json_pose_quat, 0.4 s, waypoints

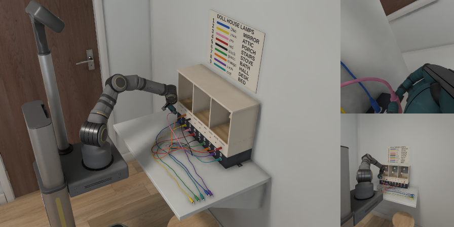R 587 210 109, 39 -17 -91, 2 98 -18, 2, tips 15 28 90, 15 48 91, 6 38 53. Base. Camera -234 -1272 1189, 40 74 -54, 88 -47 0
{"arm": {"position": [0.587, 0.210, 0.109], "rotation": [0.198, -0.009, 0.976, -0.088], "gripper": 0.002, "thumb": [0.015, 0.028, 0.090], "index": [0.015, 0.048, 0.091], "middle": [0.006, 0.038, 0.053]}, "base": [0.000, 0.000, 0.000]}

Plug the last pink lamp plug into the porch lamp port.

{"arm": {"position": [0.608, 0.220, 0.097], "rotation": [0.201, -0.016, 0.976, -0.085], "gripper": 0.000, "thumb": [0.017, 0.046, 0.080], "index": [0.019, 0.032, 0.080]}}
